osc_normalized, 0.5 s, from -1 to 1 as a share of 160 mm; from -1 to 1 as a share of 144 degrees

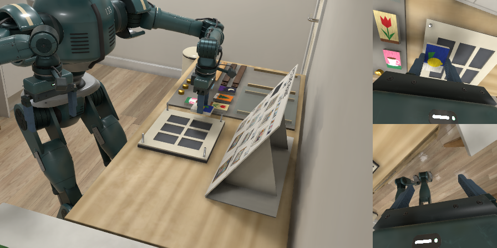R 327 -303 975, 0 -1 -100, 0 -100 1, 110. L 437 199 875, -1 1 -100, 38 -92 -2, 49. Base. Camera 1136 -782 1504, -53 68 -51, 76 64 7

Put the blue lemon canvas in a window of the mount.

[0.000, 0.000, 0.000, 0.000, 0.000, 0.000, -1.00, 0.083, -0.104, -0.169, 0.001, 0.000, 0.004, 0.30, 0.000, 0.000, 0.000]
